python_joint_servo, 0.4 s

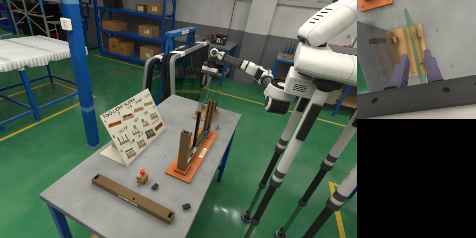R joints 75 94 -80 77 -68 98 -85, 728 -276 256, 2 35 -94, 100 2 3, 27. Torso joints 686. Base. Camera 302 1083 804, 35 -77 -53, -88 -46 9
arm.servo_j([1.302, 1.638, -1.392, 1.345, -1.189, 1.711, -1.487])
arm.gripper.move(0.027)
torso.move(0.686)
base.move(0.000, 0.000, 0.000)

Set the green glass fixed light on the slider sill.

arm.servo_j([1.312, 1.589, -1.428, 1.368, -1.229, 1.666, -1.497])
